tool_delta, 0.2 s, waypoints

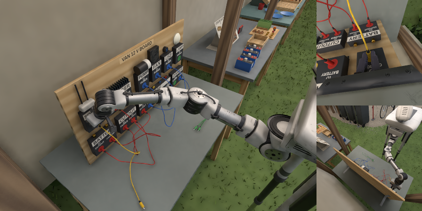R -278 657 587, -38 88 30, -60 1 -80, 11. Base. Camera 946, -1 68 73, 100 1 0

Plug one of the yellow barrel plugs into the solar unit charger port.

R500500500500500500516 B500500500
